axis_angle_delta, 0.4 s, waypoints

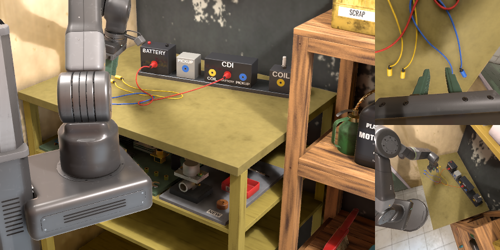R 309 506 82, -13 14 -98, -70 -71 -1, 31. Base. Camera -347 -1293 811, 42 80 -43, 89 -46 -1

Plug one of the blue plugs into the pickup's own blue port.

position: -8.1 3.2 -1.1; rotation: 0.11 0.25 0.96 23.7
base: 0.0 0.0 0.0
